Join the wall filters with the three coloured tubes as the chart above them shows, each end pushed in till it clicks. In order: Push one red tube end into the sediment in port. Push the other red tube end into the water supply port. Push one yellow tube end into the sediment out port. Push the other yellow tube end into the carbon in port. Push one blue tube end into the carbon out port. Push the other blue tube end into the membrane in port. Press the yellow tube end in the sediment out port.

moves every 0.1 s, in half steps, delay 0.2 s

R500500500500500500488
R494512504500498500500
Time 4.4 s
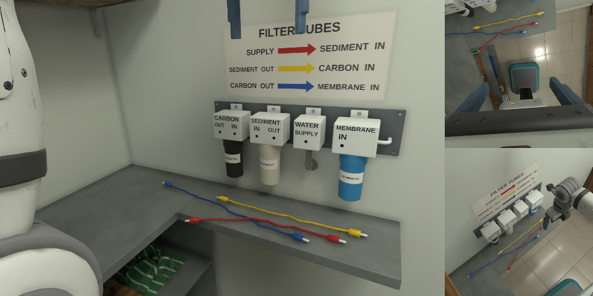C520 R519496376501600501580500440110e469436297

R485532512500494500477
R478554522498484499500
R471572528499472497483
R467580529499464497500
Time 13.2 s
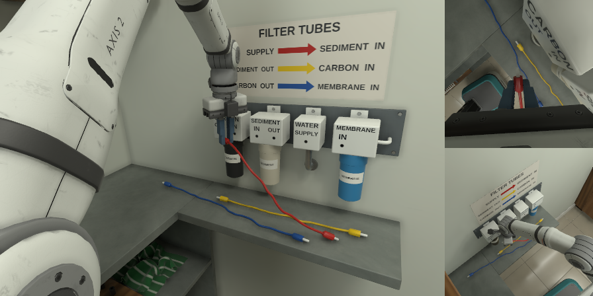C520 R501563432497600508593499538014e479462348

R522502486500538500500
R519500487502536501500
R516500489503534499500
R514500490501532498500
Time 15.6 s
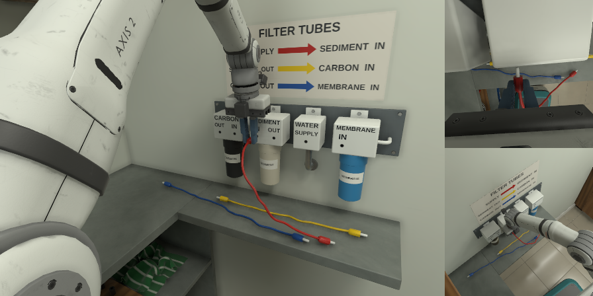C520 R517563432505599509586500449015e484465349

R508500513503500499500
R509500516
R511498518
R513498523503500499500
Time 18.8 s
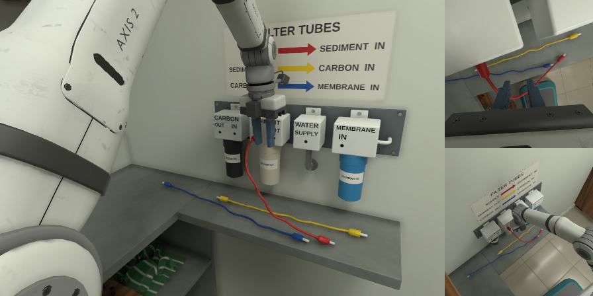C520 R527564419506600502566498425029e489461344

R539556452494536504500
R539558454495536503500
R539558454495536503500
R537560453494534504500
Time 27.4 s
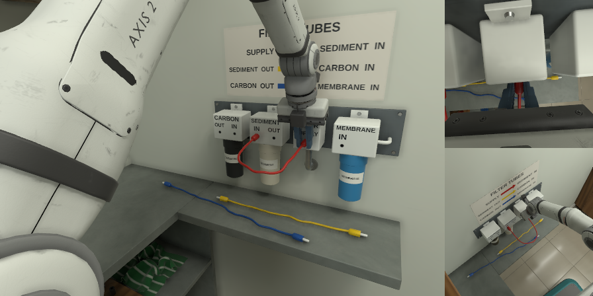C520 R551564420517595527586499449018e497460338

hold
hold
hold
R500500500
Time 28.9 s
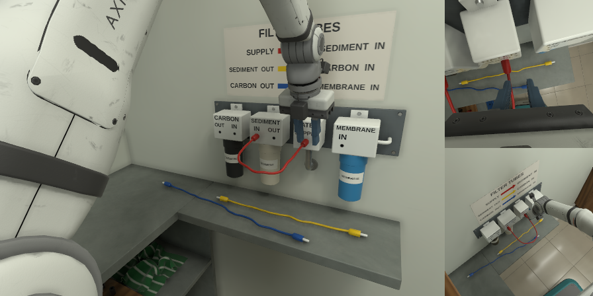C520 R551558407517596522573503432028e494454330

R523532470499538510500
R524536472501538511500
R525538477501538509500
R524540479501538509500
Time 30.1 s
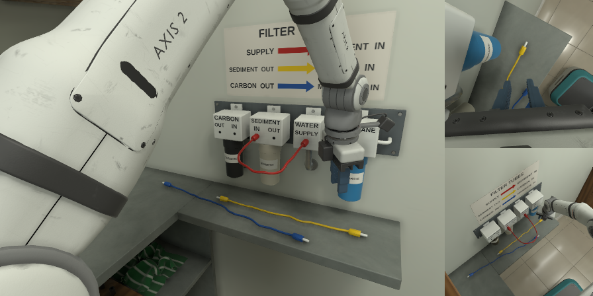C520 R566584395509598516496517401028e511467334

R524554498509538505500
R525556500507536504500
R524558504507536504500
R523560506508534503500
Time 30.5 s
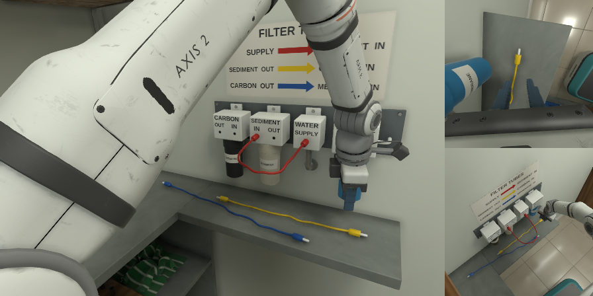C520 R572596394510598519468521407028e517474337

R519556506506526500500
R514544503503514499500
R508524501502506501500
hold
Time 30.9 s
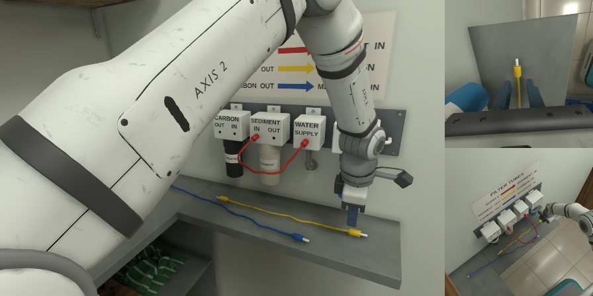C520 R576608395512597521451524416028e522483340

hold
R498500499
R500504500500500500495
R504522506503502497500
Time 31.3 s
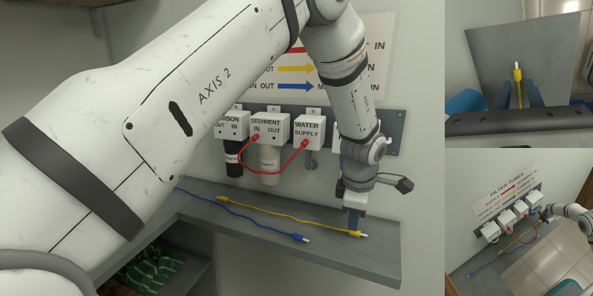C520 R577609395512597521451524417028e523484340

R509538511504502495500
R509544511503502497500
R506536508
R503520503
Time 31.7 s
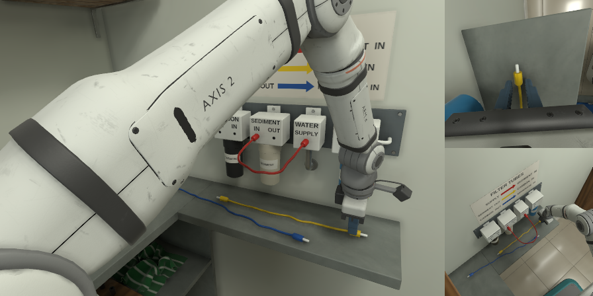C520 R578615397514596523450527418023e525489342

hold
hold
R500502500500500500477
hold
hold
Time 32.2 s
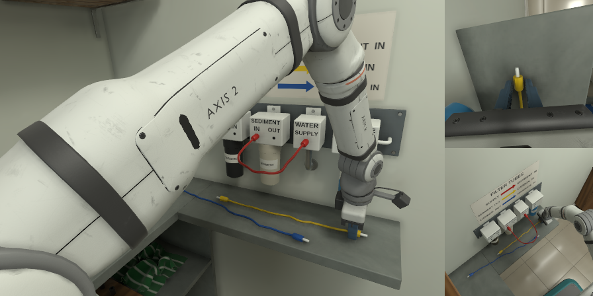C520 R578618398515596523450527418023e525491343

hold
hold
hold
R495480496502498501500
R490456492502494501500
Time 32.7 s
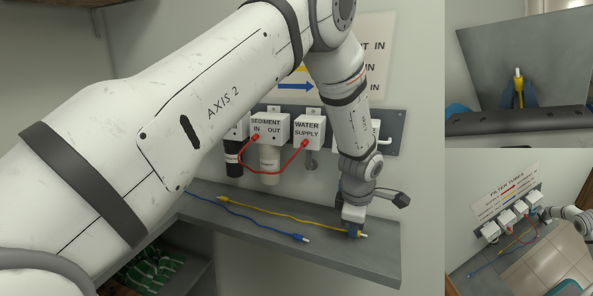C520 R578618398515596523450527418015e525491343

R478428490501482503500
R465414492501472504500
R455408502498466506500
R448410510496464505500
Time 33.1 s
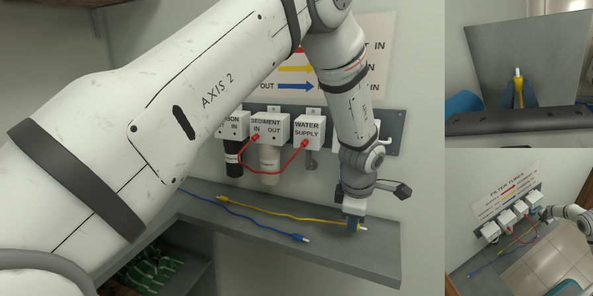C520 R575607396511596525457528414015e521480338

R446412516495462503500
R448414516494462500500
R451416515494462500500
R454418516494462500500
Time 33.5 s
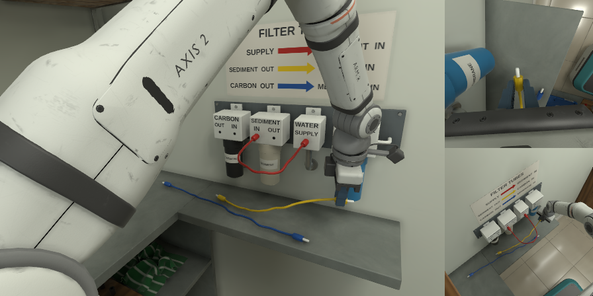C520 R564588398503597524481525405015e512468335

R459422516492462499500
R461426514492462499500
R463432515492464497500
R464440518492464497500
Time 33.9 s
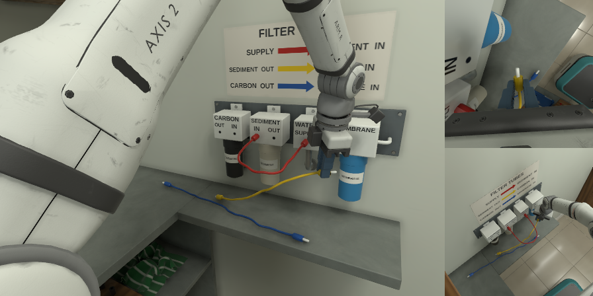C520 R554571401498598519509519402015e504460333

R462454519492462497500
R459466522492462497500
R454480523492464497500
R451492528493464496500
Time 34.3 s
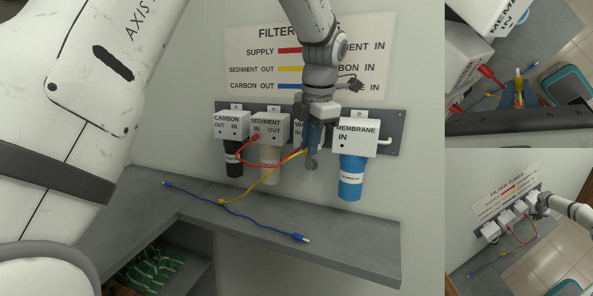C520 R546559405496599513535513407015e498457333

R447506531495462496500
R447516533494462498500
R449520531494464498500
R456520531495466496500
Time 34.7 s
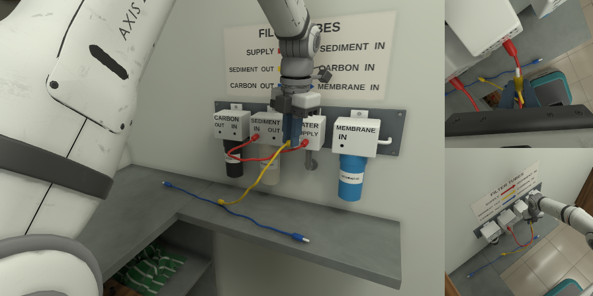C520 R536559411496600507560508420015e493459338

R463516528497468497500
R473510523497472497500
R486504523497474497500
R495500526497478497500
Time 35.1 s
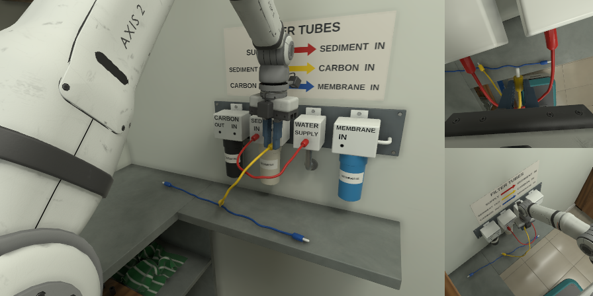C520 R527563417498600502578503437015e490461343

R507498530499486497500
R513498530499492497500
R511498518
hold
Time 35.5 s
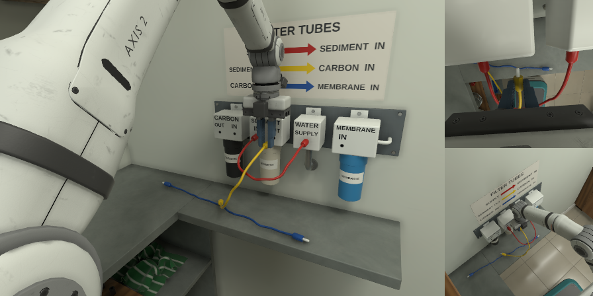C520 R527562423500600500585500448015e491465347

hold
hold
R503500505500500500504
R505498510
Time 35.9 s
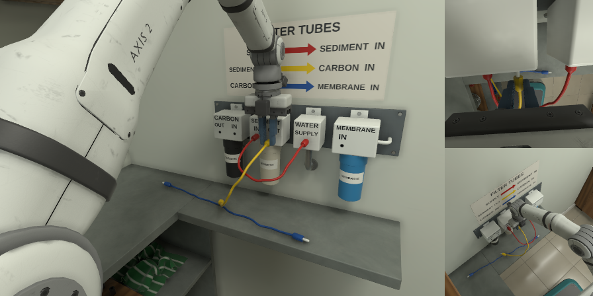C520 R527562424500600500586500449015e491466348

R507498511
R506500508
R507500511
R508500513502498501500
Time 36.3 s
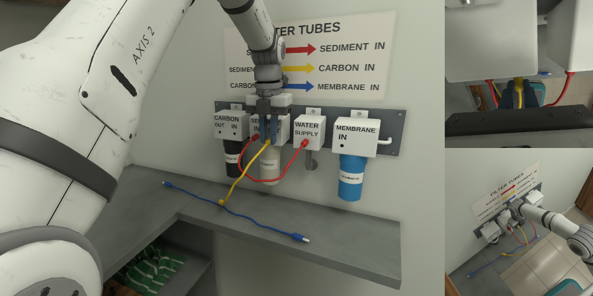C520 R529562426500600500586500449015e492468349

R509500516
R511500518
R513498523503500499500
R516500527505500497500
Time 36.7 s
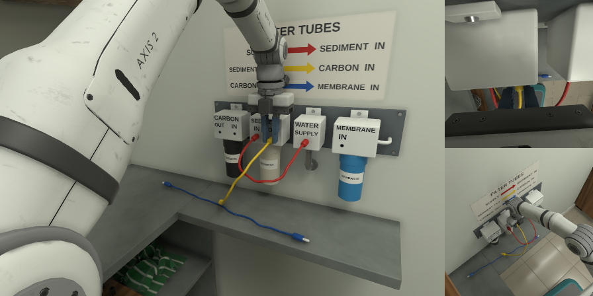C520 R530562428499600500586500450015e493471351

R516500529
R520500534508500496500
R520500534
R514500526
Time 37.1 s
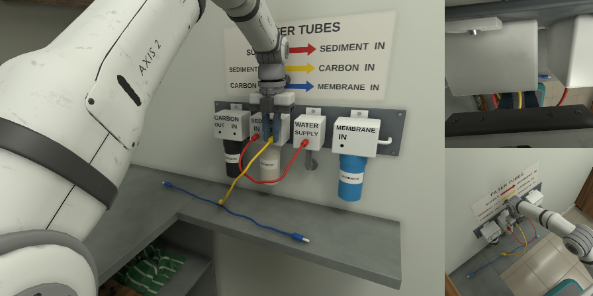C520 R531562430499600499586500450016e494474353

R509500516
R504500508
R498500499503500499500
R494498492
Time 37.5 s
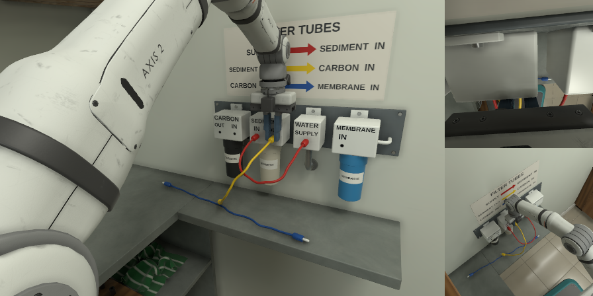C520 R532562432500600500586500450015e494473353

R494498492498500499500
hold
hold
R494498492497500501513
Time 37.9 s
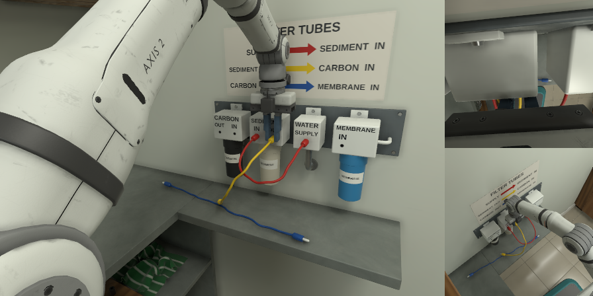C520 R532562432501600501586500450015e493472352

hold
R496498494
hold
hold
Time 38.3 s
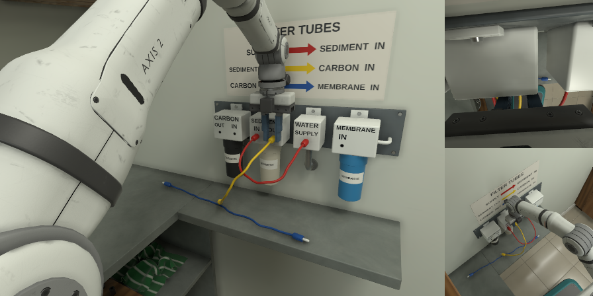C520 R531562431500600500586500450028e493472352

hold
hold
R494482494
R483464488
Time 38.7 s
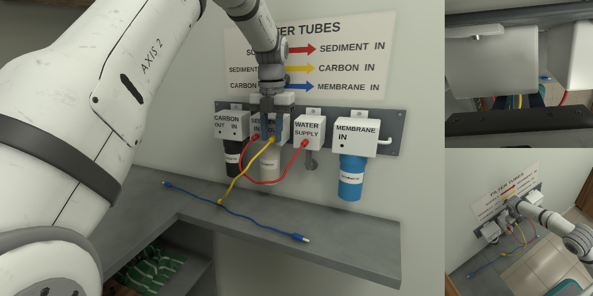C520 R531562431500600500586500450028e493472352

R463458490500494500500
R444466496500488500500
R423488508498484499500
R411508514497480497500
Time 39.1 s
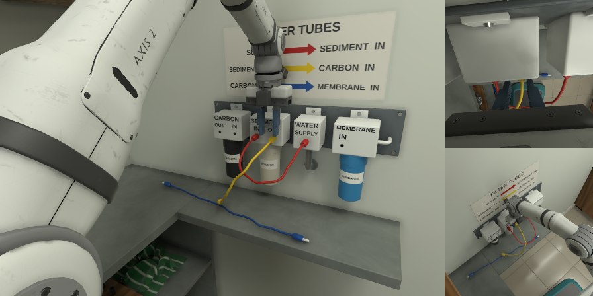C520 R526556429500600500588500452028e489466349

R411536519497476497500
R420558517499474497500
R437578512499474497500
R451588509499476497500
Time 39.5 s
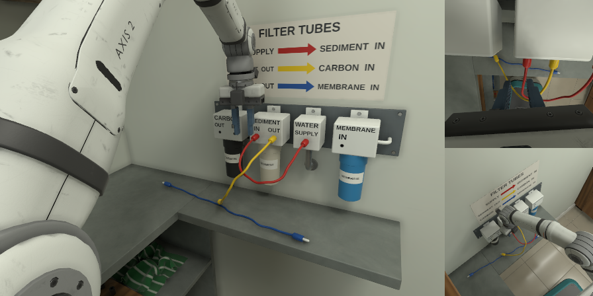C520 R508560432502600498594497466028e480466352

R460596506499478497500
R466598506499478497500
R471598505499478497500
R474598508499480497500
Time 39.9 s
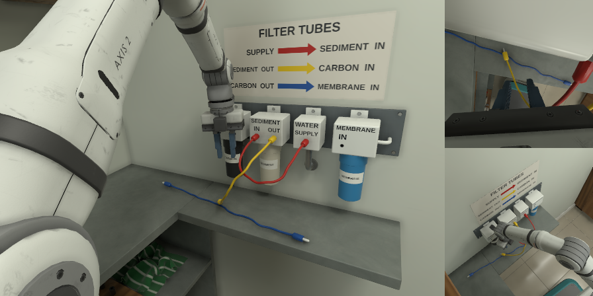C520 R497579434505600498598495483028e476473359

R481594519498482499500
R487586525497484501500
R492566523497490501500
R493546515498494499500
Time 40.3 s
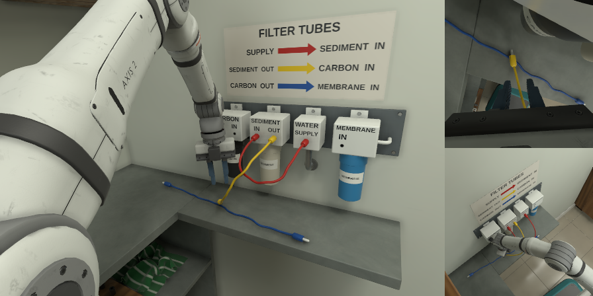C520 R493600437506600497600494498028e475486368

R494522506
hold
hold
hold
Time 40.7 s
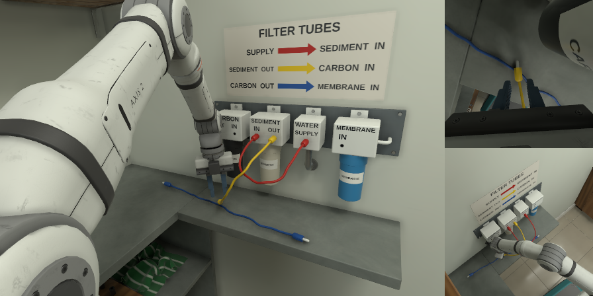C520 R491608440507600496600493502028e475491371

hold
R504510501503502505500
R505520504505504510500
R504530506505504510500
R501534504504504506500
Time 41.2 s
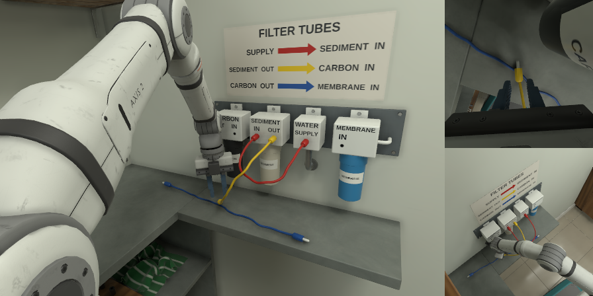C520 R492610440504600497600496501028e476493371

R500532500
R500524500
hold
R500504500
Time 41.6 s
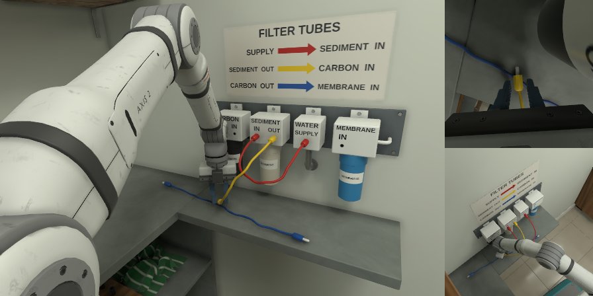C520 R492616441500600499600500499028e478497373

R500498500
R500498500499500502472
hold
hold
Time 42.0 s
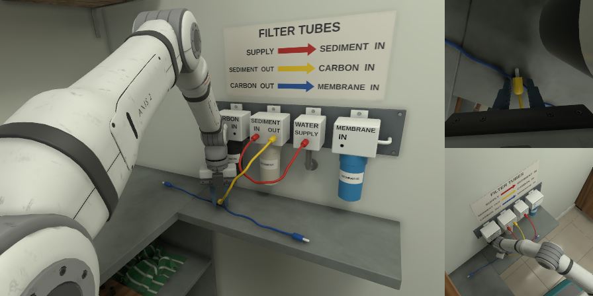C520 R492617441500600499600500499024e478497373

hold
hold
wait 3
R499480497503500499500
R499458496504502499500
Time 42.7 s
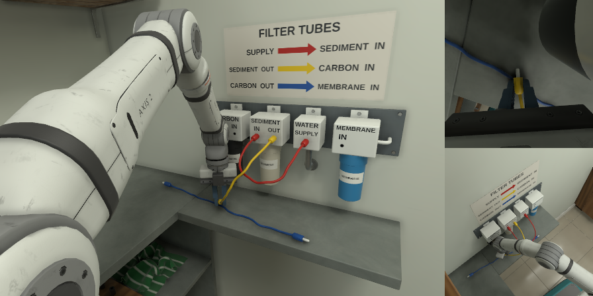C520 R492617441500600499600500499014e478497373

R498432487509510499500
R496418480515516499500
R498408480520522496500
R504408482522524497500
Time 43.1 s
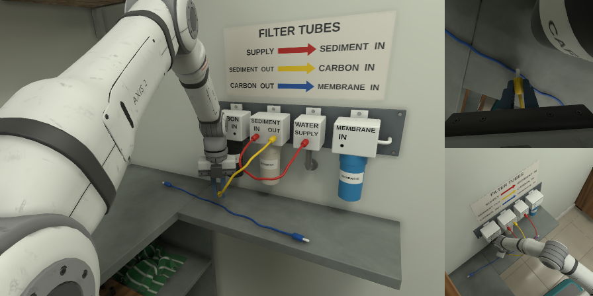C520 R491605438501600506600500493014e477484367

R506412487522526497500
R508418488521528494500
R508420488522526493500
R510422491522526493500
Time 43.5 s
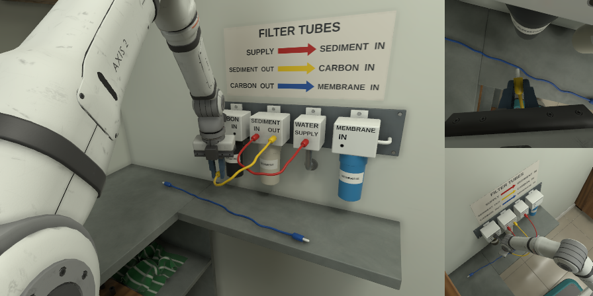C520 R493586435506597522596500473014e474467354

R516424497522526493500
R520430505520524492500
R524444517515520492500
R526458528511516493500
